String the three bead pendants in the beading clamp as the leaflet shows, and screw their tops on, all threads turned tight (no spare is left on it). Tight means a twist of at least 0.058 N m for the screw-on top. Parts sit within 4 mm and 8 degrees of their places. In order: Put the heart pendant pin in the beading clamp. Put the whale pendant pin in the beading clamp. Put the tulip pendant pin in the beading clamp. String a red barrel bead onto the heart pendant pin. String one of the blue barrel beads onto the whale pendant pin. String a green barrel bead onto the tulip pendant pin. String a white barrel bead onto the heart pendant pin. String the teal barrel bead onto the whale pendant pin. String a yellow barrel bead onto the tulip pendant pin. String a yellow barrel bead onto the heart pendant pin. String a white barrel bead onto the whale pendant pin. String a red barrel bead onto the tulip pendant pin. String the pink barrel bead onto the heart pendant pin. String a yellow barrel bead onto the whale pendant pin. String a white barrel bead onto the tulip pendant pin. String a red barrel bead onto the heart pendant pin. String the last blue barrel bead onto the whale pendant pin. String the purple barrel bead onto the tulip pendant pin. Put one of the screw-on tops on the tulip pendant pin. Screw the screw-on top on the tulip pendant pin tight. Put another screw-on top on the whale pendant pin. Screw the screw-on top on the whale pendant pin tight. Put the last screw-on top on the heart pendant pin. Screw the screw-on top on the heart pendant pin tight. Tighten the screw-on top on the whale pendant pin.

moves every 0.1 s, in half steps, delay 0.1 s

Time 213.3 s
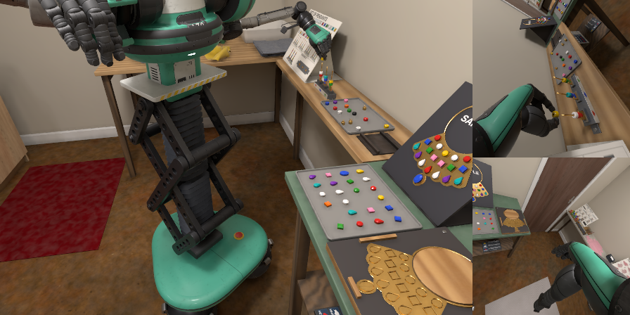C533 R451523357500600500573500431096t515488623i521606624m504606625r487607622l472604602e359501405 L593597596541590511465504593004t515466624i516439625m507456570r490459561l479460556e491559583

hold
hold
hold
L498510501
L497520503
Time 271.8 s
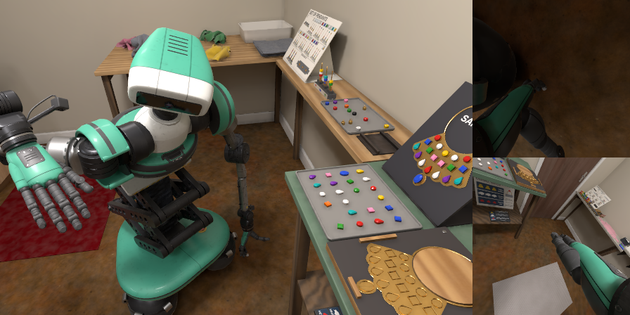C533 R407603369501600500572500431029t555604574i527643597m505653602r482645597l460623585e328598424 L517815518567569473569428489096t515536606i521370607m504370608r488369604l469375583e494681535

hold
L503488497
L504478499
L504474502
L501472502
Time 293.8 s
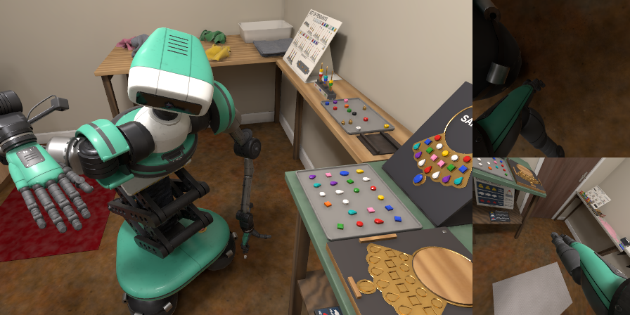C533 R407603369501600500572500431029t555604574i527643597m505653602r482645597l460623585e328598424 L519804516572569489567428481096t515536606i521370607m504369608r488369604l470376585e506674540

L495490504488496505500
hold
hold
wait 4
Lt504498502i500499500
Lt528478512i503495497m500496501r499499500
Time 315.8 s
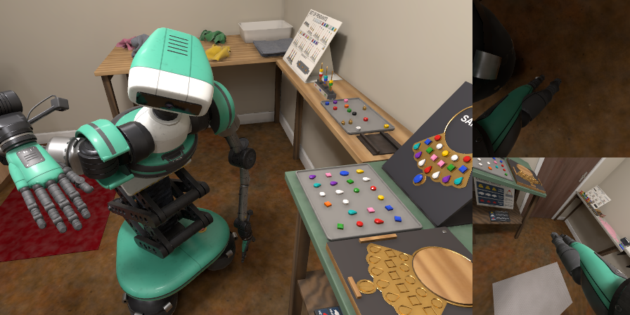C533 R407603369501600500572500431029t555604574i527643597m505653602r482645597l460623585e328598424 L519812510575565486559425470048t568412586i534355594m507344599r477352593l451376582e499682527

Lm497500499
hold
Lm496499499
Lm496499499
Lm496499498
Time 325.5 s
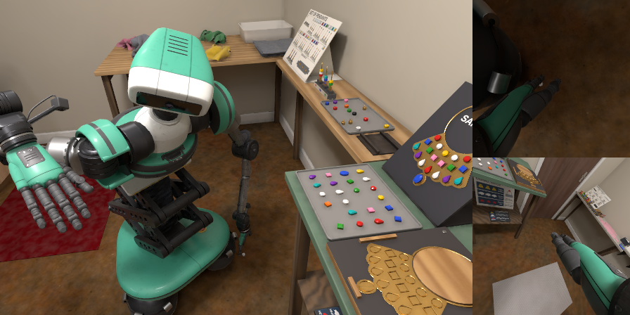C533 R407603369501600500572500431029t555604574i527643597m505653602r482645597l460623585e328598424 L516807516574566489561426471048t568412586i534354594m505343597r477352593l451376582e501679534

L505514493518506490500
L503512495516504491500
L502506496510502494500
L502502499
L500500500500500500500
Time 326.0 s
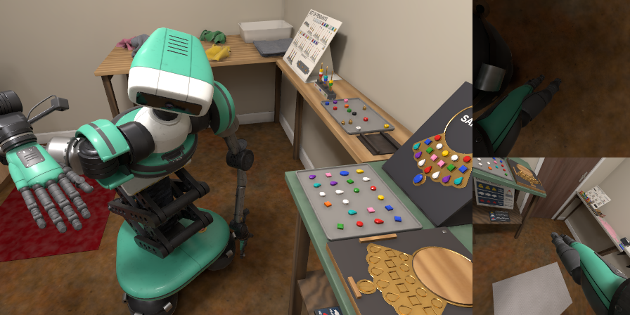C533 R407603369501600500572500431029t555604574i527643597m505653602r482645597l460623585e328598424 L517810515579561494554427459048t568412586i534354594m505343597r477352593l451376582e496683526

hold
hold
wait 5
Le511498491
Le520498483
Le520496480
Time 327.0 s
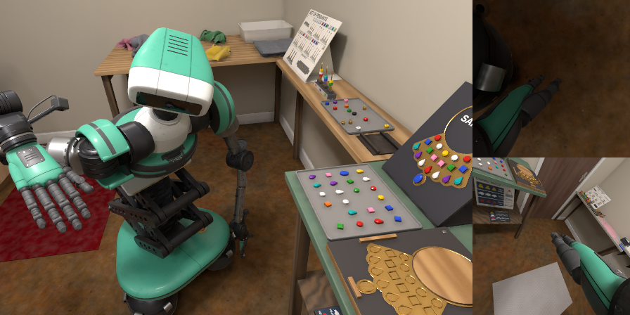C533 R407603369501600500572500431029t555604574i527643597m505653602r482645597l460623585e328598424 L517810515579561494554426459048t568412586i534354594m505343597r477352593l451376582e499683524

Le517498480
Le516496478
L501500502e517498477
Le516498476
Le512498477
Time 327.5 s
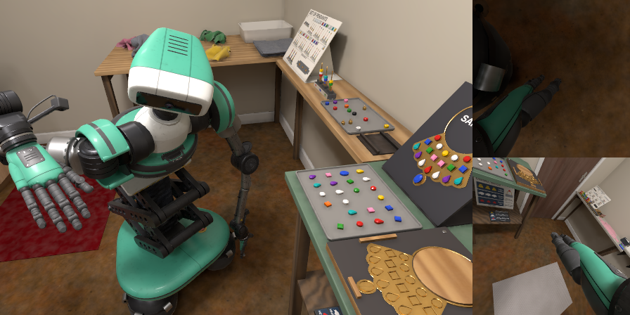C533 R407603369501600500572500431029t555604574i527643597m505653602r482645597l460623585e328598424 L518810515579561494554426459048t568412586i534354594m505343597r477352593l451376582e503682518

L503500497
L506504498
L503506497
L499508498
L500506500
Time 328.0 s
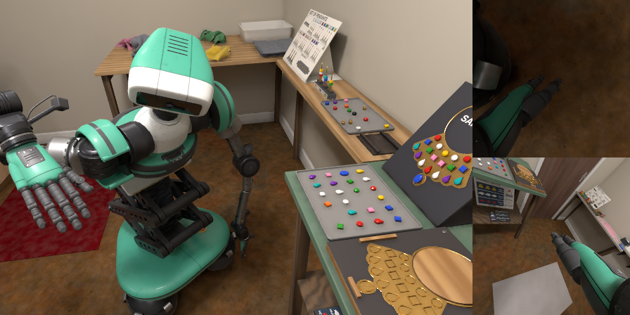C533 R407603369501600500572500431029t555604574i527643597m505653602r482645597l460623585e328598424 L518811515579561494554426459048t568412586i534354594m505343597r477352593l451376582e502683516

L500506500
hold
L499504498
L501504502
L498504501
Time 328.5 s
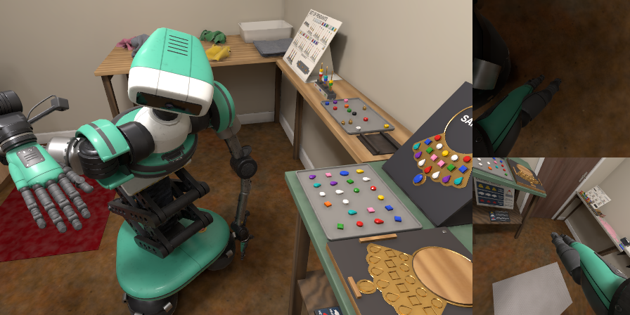C533 R407603369501600500572500431029t555604574i527643597m505653602r482645597l460623585e328598424 L518813515579561494554426459048t568412586i534354594m505343597r477352593l451376582e499684514

L500504500
hold
hold
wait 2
L500500500
hold
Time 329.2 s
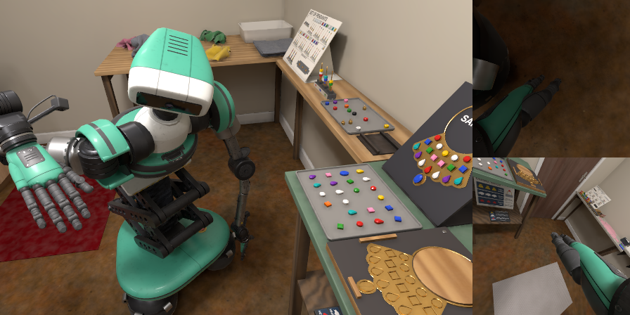C533 R407603369501600500572500431029t555604574i527643597m505653602r482645597l460623585e328598424 L518813515579561494554426459048t568412586i534354594m505343597r477352593l451376582e498684514

hold
hold
L501500502
hold
L500500503
L500500503
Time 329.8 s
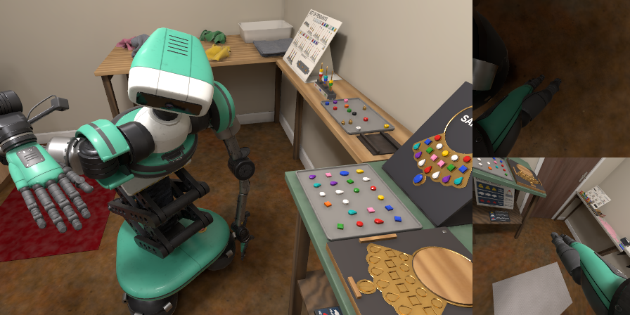C533 R407603369501600500572500431029t555604574i527643597m505653602r482645597l460623585e328598424 L518814515579561494554426459048t568412586i534354594m505343597r477352593l451376582e498684514

L501498504
hold
L501496502
L501494504
L501492507e517494501
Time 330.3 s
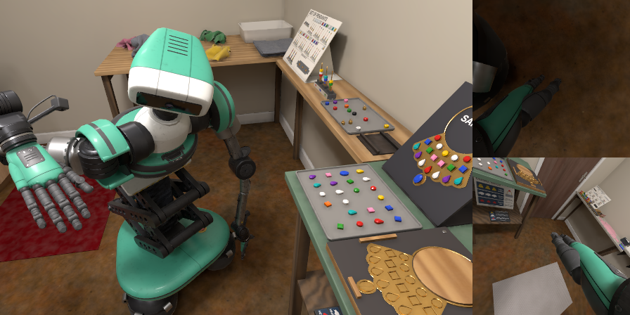C533 R407603369501600500572500431029t555604574i527643597m505653602r482645597l460623585e328598424 L519813516579561494554426459048t568412586i534354594m505343597r477352593l451376582e500683515

L501494507
L502494506
L502494506
L502494506
L502496509
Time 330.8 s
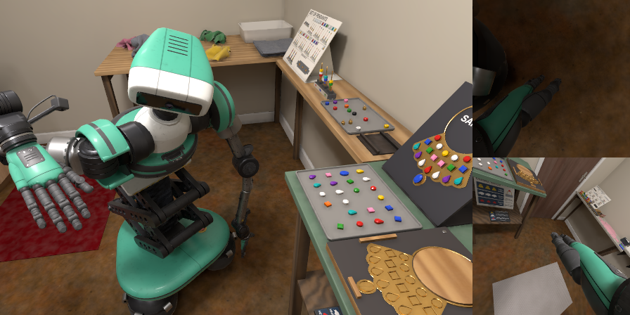C533 R407603369501600500572500431029t555604574i527643597m505653602r482645597l460623585e328598424 L519811518579561494554426459048t568412586i534354594m505343597r477352593l451376582e503682516

L502496509
L501496507
L502496506
L501498507
L501496507
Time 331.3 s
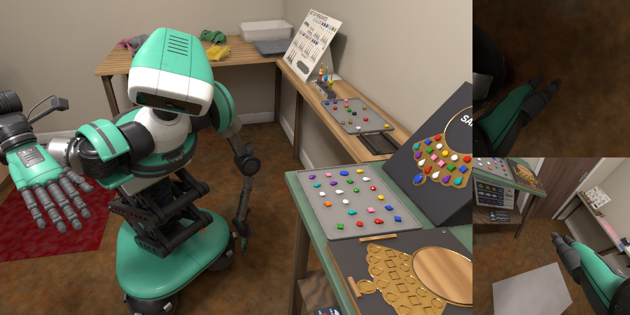C533 R407603369501600500572500431029t555604574i527643597m505653602r482645597l460623585e328598424 L519810520579561494554426459048t568412586i534354594m505343597r477352593l451376582e504681518

L501496507
L502492506
L501486504
L501480504
L498478501
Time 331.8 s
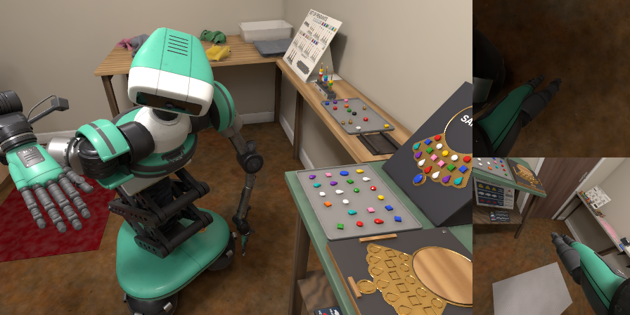C533 R407603369501600500572500431029t555604574i527643597m505653602r482645597l460623585e328598424 L520807521579561494554426459048t568412586i534354594m505343597r477352593l451376582e508679520

L496482501493498504500
L490490501487494509500
L489496499482492510500
L487496501481492511500
L487496503481494511500
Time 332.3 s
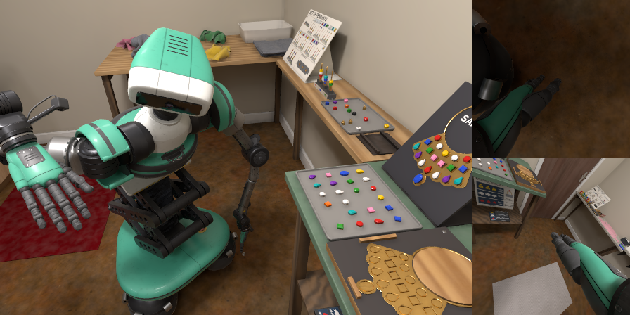C533 R407603369501600500572500431029t555604574i527643597m505653602r482645597l460623585e328598424 L517805521575566490561426471048t568412586i534354594m505343597r477352593l451376582e514675526

L486496502481494511500
L486496502484494512500
L489496502485494510500
hold
hold
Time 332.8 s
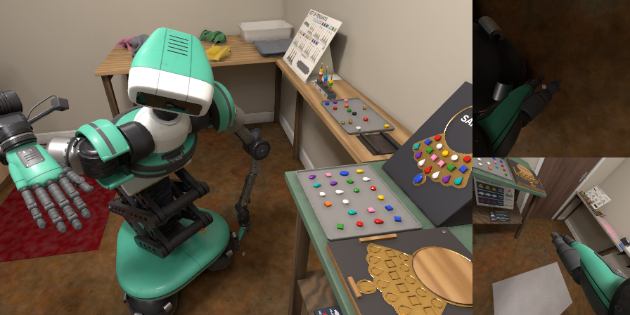C533 R407603369501600500572500431029t555604574i527643597m505653602r482645597l460623585e328598424 L514804521569570485569429485048t568412586i534354594m505343597r477352593l451376582e515672533

hold
hold
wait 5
L506508498495494504500
L510518494492490507500
L510524494492488507500
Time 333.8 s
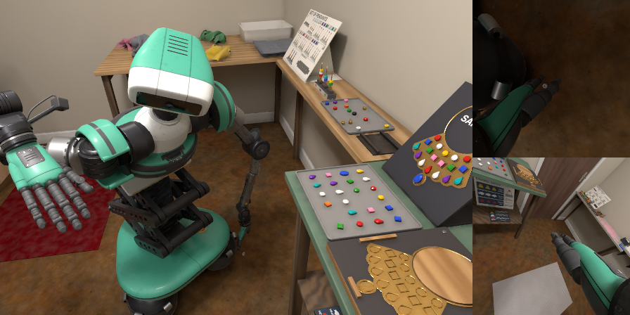C533 R407603369501600500572500431029t555604574i527643597m505653602r482645597l460623585e328598424 L515806521568571485571430489048t568412586i534354594m505343597r477352593l451376582e514673533

L512524495492488507500
L512524492494488508500
L513522494494488508500
L513522491492488507500
L510520496495490507500
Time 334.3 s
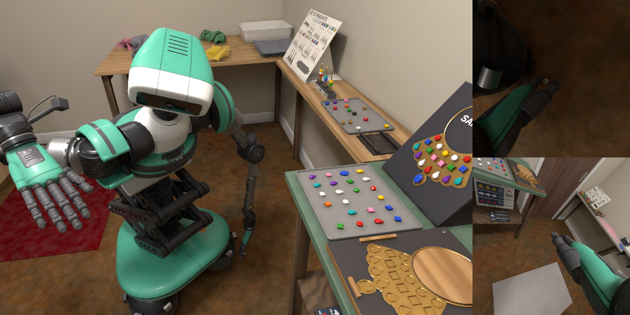C533 R407603369501600500572500431029t555604574i527643597m505653602r482645597l460623585e328598424 L519813519565575488576435502048t568412586i534354594m505343597r477352593l451376582e507677531

hold
L503502500
hold
L500500500
hold
hold
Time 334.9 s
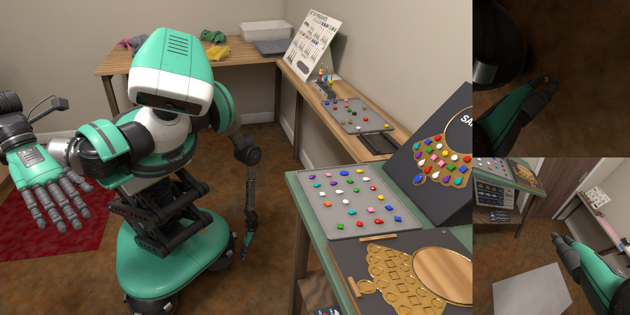C533 R407603369501600500572500431029t555604574i527643597m505653602r482645597l460623585e328598424 L519815519564576489577436505048t568412586i534354594m505343597r477352593l451376582e505679530

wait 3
L502502496
L503506495
L505508493
L503508495
L502506496
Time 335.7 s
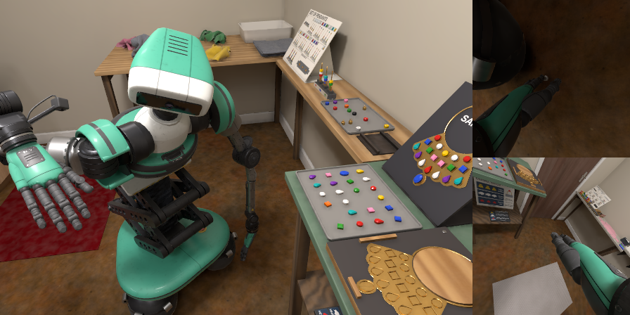C533 R407603369501600500572500431029t555604574i527643597m505653602r482645597l460623585e328598424 L520816518564576489577436505048t568412586i534354594m505343597r477352593l451376582e503680527

L499506498
L498504501
L498504501
hold
L500500500i501498497
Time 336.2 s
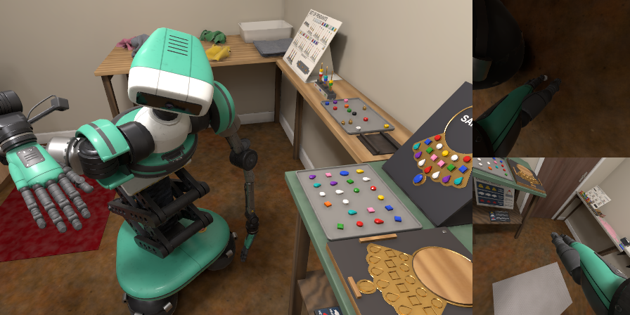C533 R407603369501600500572500431029t555604574i527643597m505653602r482645597l460623585e328598424 L520818517564576489577436504048t568412586i534354594m505343597r477352593l451376582e500682526

hold
Li501498497
hold
Li500501501
hold
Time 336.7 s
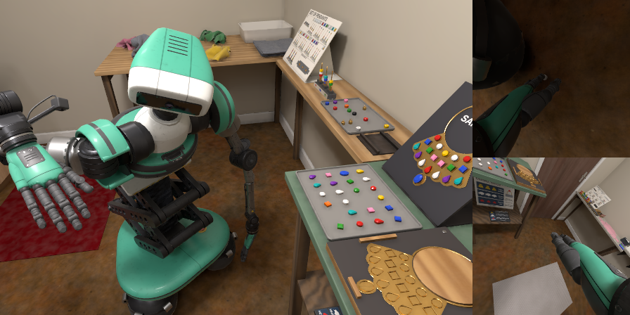C533 R407603369501600500572500431029t555604574i527643597m505653602r482645597l460623585e328598424 L520817517564576489577436505049t568412586i535353592m505343597r477352593l451376582e501682526

hold
Li500500499
Li500500499
hold
hold
hold
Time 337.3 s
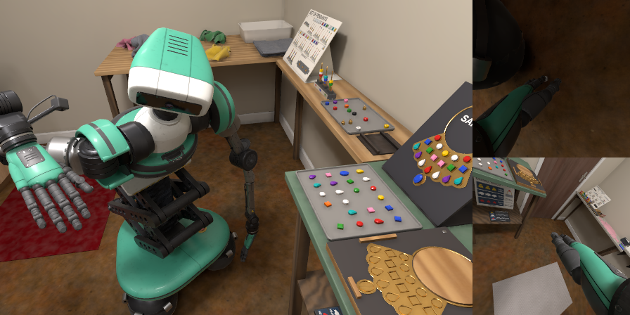C533 R407603369501600500572500431029t555604574i527643597m505653602r482645597l460623585e328598424 L520817518564576489577436505047t568412586i534357597m505343597r477352593l451376582e501682526

Li500498496
Li500497495
Li500497495
Li500497494
Li500497494
Li500496493
Li501496492
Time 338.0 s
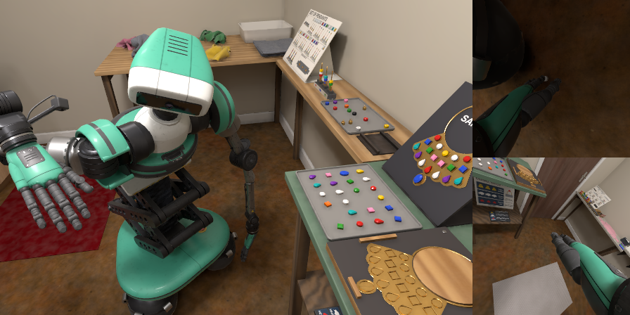C533 R407603369501600500572500431029t555604574i527643597m505653602r482645597l460623585e328598424 L520817518564576489577436504048t568412586i534355595m505343597r477352593l451376582e501682526

Li501495491
Li501495490
Li501496492
Li500500499
Li500502503
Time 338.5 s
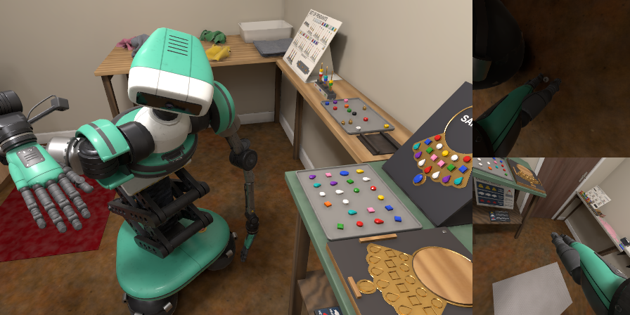C533 R407603369501600500572500431029t555604574i527643597m505653602r482645597l460623585e328598424 L520817517564576489577436505050t568412586i534352590m505343597r477352593l451376582e501682526

hold
L498500501
L496500501i500500499
L493500501
hold
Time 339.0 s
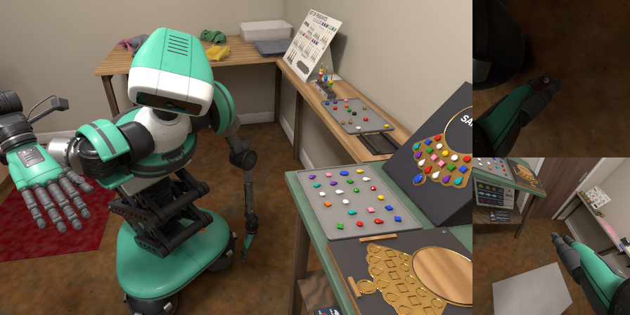C533 R407603369501600500572500431029t555604574i527643597m505653602r482645597l460623585e328598424 L519818518564576489577436505048t568412586i534356596m505343597r477352593l451376582e500682526

hold
hold
Li501497496
hold
hold
Li500499499
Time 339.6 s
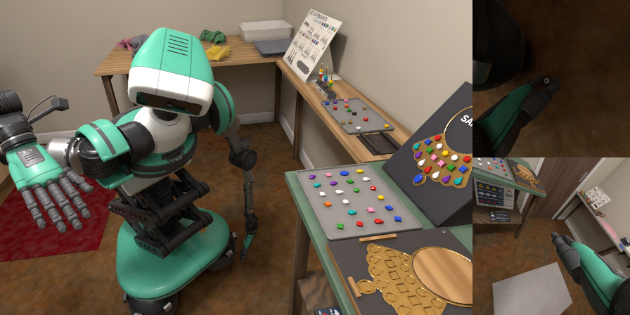C533 R407603369501600500572500431029t555604574i527643597m505653602r482645597l460623585e328598424 L519818518564576489577436505049t568412586i535354593m505343597r477352593l451376582e500682526

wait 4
L502488496499500498500
L498478501499498498500
L493480514499490498500
L489488518496482495500
L489494518493476492500
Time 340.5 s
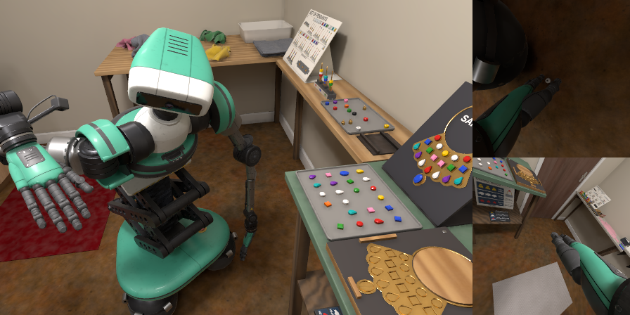C533 R407603369501600500572500431029t555604574i527643597m505653602r482645597l460623585e328598424 L518814519565575491576435509049t568412586i535354593m505343597r477352593l451376582e504678533

L489498518492474494500e464504531
L489500520493474492500
L489500520493474492500
L488498523493474492500
L490498522493476492500
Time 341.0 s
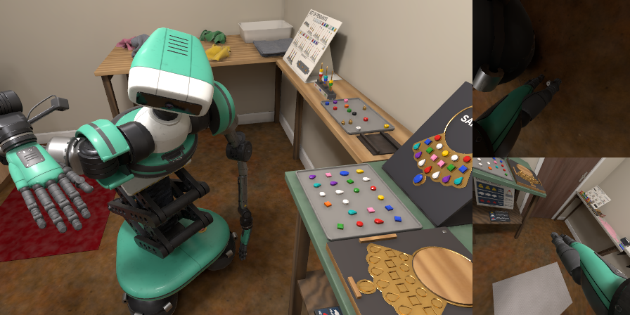C533 R407603369501600500572500431029t555604574i527643597m505653602r482645597l460623585e328598424 L516814525571570503566432531049t568412586i534354593m505343597r477352593l451376582e492680540

L490498522492476491500
L490498522495474491500e456504507
L490498525495474491500
L490498519493474492500
L487500522493474492500
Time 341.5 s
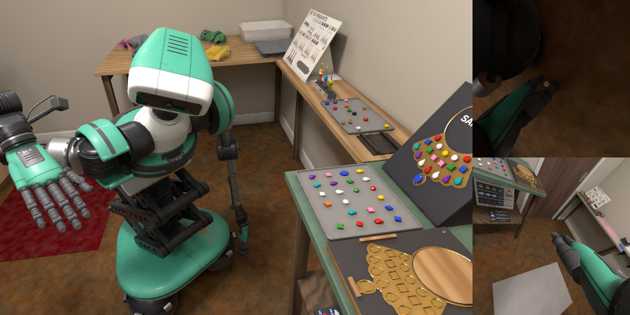C533 R407603369501600500572500431029t555604574i527643597m505653602r482645597l460623585e328598424 L513813532574566517551430550049t568412586i534354593m505343597r477352593l451376582e482681542

L490498519493474492500
L490498519493474492500
L491500521493474492500
L491500521493476492500
L493500517495480494500
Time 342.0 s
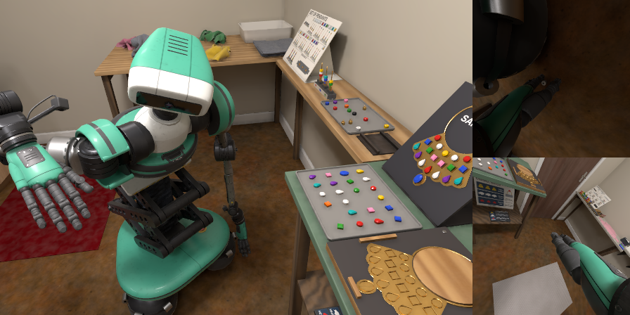C533 R407603369501600500572500431029t555604574i527643597m505653602r482645597l460623585e328598424 L510813538572562531532431565049t568412586i534354593m505343597r477352593l451376582e480681540

L495500510499488496500
hold
L500498500500500500500
hold
hold
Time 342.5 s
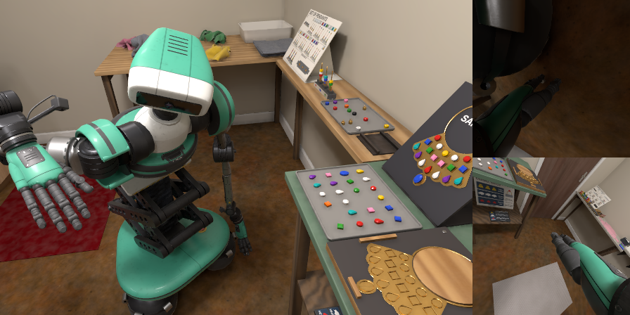C533 R407603369501600500572500431029t555604574i527643597m505653602r482645597l460623585e328598424 L509813540571561535525431568049t568412586i534354593m505343597r477352593l451376582e479681540

hold
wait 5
L500500500e492502499
Le483502499
Le479502497
Le479502497
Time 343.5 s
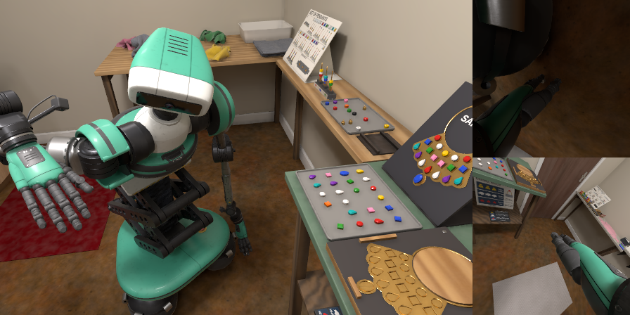C533 R407603369501600500572500431029t555604574i527643597m505653602r482645597l460623585e328598424 L509813540571561535526431568049t568412586i534354593m505343597r477352593l451376582e476682540

Le480502496
Le482502494
Le483502493
L500500500
Le485502492
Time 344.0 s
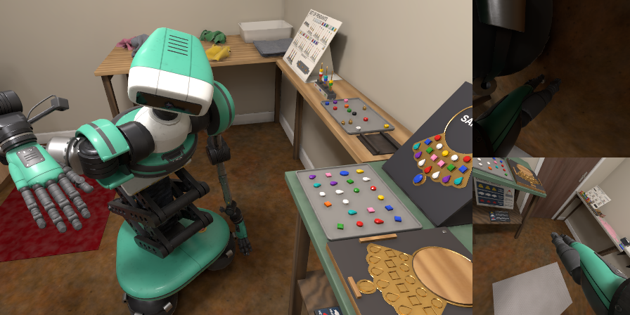C533 R407603369501600500572500431029t555604574i527643597m505653602r482645597l460623585e328598424 L509813540571561535526431568049t568412586i534354593m505343597r477352593l451376582e472682538

L503500500
L504500505
L512500505
L510502502
L504506502
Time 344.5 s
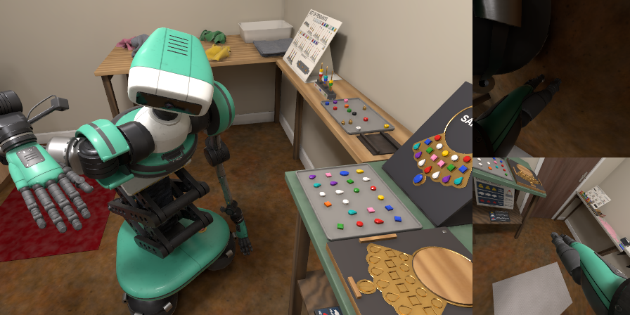C533 R407603369501600500572500431029t555604574i527643597m505653602r482645597l460623585e328598424 L511813541571561535526431568049t568412586i534354593m505343597r477352593l451376582e473683537

L501508502
L501510502
L501510502
L500508500
L499506498
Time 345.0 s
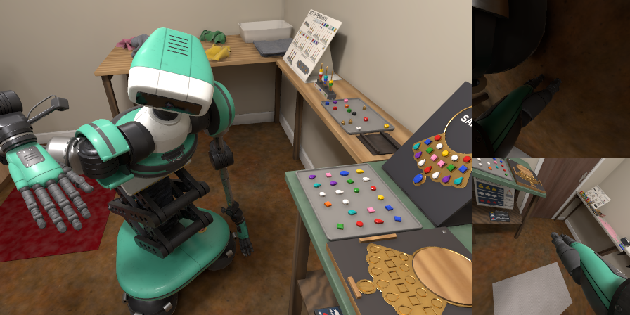C533 R407603369501600500572500431029t555604574i527643597m505653602r482645597l460623585e328598424 L511816541571561535526431568049t568412586i534354593m505343597r477352593l451376582e478685529

L502504499
hold
hold
hold
L500500500503500500500
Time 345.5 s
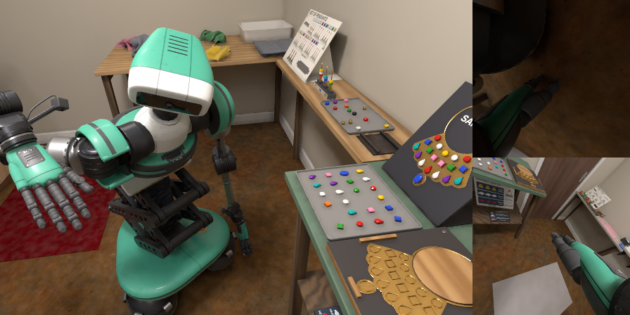C533 R407603369501600500572500431029t555604574i527643597m505653602r482645597l460623585e328598424 L511816541571561535526431568049t568412586i534354593m505343597r477352593l451376582e480686525

L499502498504500502500
L496502498504500502500e495500504
L497500497504500502500i500499499e487496522
L500500497506500500500i501499498m502499500e484496522
L500500497507502499500i501500499e489498512
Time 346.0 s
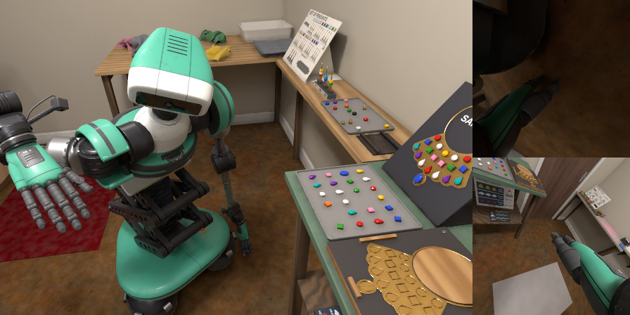C533 R407603369501600500572500431029t555604574i527643597m505653602r482645597l460623585e328598424 L511816541570561536527430566048t568412586i534354593m504344599r477352593l451376582e477685529

Lm503499499
Lm504498498
Lm505498497
Li500497496
Lm505497495
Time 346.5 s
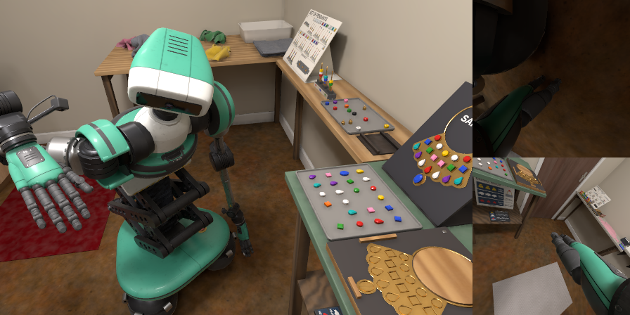C533 R407603369501600500572500431029t555604574i527643597m505653602r482645597l460623585e328598424 L511816540570561537527429565047t568412586i534356596m504345600r477352593l451376582e477685531

Lm505496495
Li500499498m506496495
Lm502499499
Lt499498499i499499499m501499499
Lt496494496i497497497r501501501
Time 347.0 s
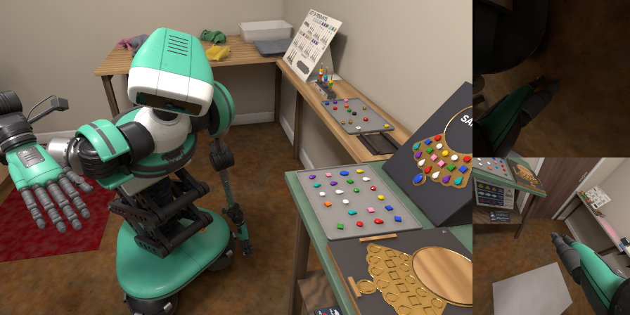C533 R407603369501600500572500431029t555604574i527643597m505653602r482645597l460623585e328598424 L511816540570561537527429565046t568412586i534357597m504344600r477352593l451376582e477685531

Lt493489492i495499499m501502502r503501502l503500501
Lt491488490i494500501m501501501r504502503l506501503
Lt494492493i496502502m501500500r504503503l508501503
Lt493494496i497502502m502500500l506501502
Lt495497499i498501500m503502502
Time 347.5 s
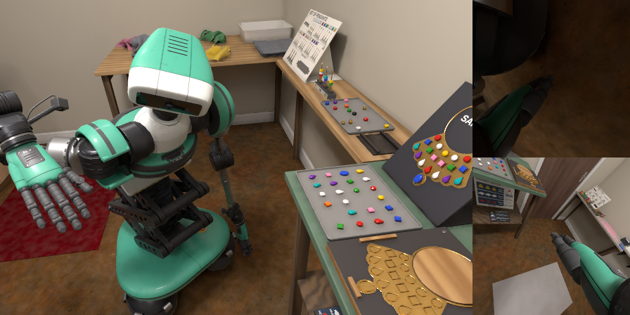C533 R407603369501600500572500431029t555604574i527643597m505653602r482645597l460623585e328598424 L511816540570561537528429565032t559398575i528357598m502345600r482356597l459377585e477685531

Li498499498
Lt498499499m504502502
Li498498498
Lm505502502
Li497499499
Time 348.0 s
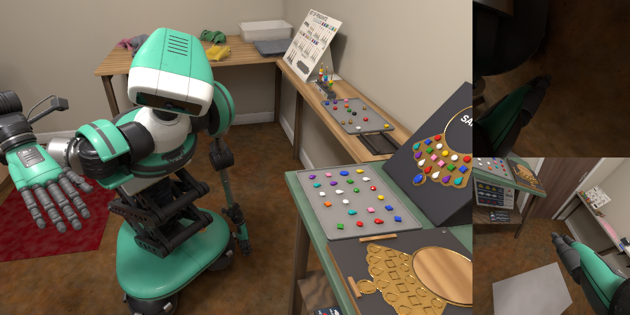C533 R407603369501600500572500431029t555604574i527643597m505653602r482645597l460623585e328598424 L510816540570562536528430565030t555396574i528356596m502346601r482356597l460377585e477685531

Li499501501m502501501
Lt508504501i499502502m502501502
Lt526526512i497505505m502505504r501501501l501500500
Lt528560529i496508507m502510506r503504504l503500500
Lt502591539i496510508m502521508r504508505l506499499
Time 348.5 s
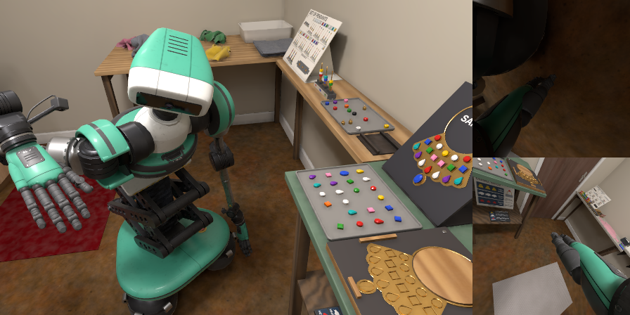C533 R407603369501600500572500431029t555604574i527643597m505653602r482645597l460623585e328598424 L510816540570562536528430565049t578419586i526362601m502348601r483357598l461377585e477685531

Lt457604529i496506505m502521507r504508504l508499500
Lt436584508i497504502r503509503l507500501
Lt447550493i496503501m504505500l504500500
Lt474522490m504504500l501499499
Lt490509492i495502500m504503500
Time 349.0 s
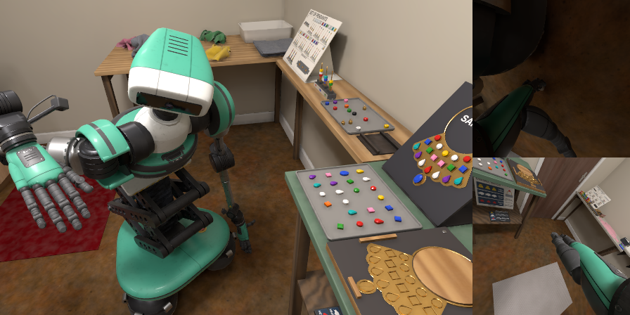C533 R407603369501600500572500431029t555604574i527643597m505653602r482645597l460623585e328598424 L511816540571560538527428564096t519532611i526371607m501369608r487369604l469377586e477685529

Lm505503500
Li494500500
Lt499501499m506501500
Li493499500m506500500
Li492500500m507499501
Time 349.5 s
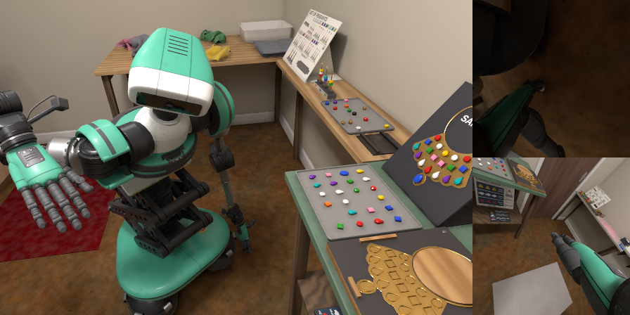C533 R407603369501600500572500431029t555604574i527643597m505653602r482645597l460623585e328598424 L511816540571560538527428564096t515536606i526371607m501371608r487369604l469375583e477685529

Lm508499501
Li491500500
Lm509501501
Li490500499m509501500
Li489500499m510502500
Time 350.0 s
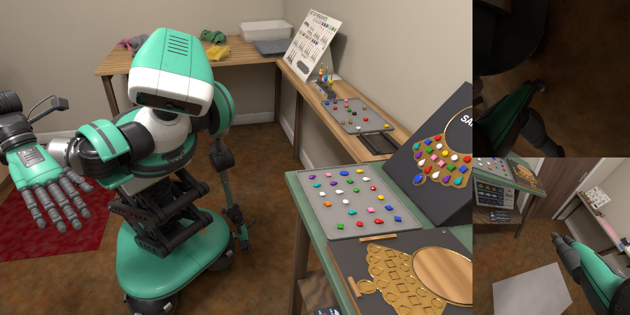C533 R407603369501600500572500431029t555604574i527643597m505653602r482645597l460623585e328598424 L511816540571560538527428564096t515536606i525371608m501369608r487369604l469375583e477685529

hold
Li488500499m511502501
hold
Li487501499m512501501
Li486501499
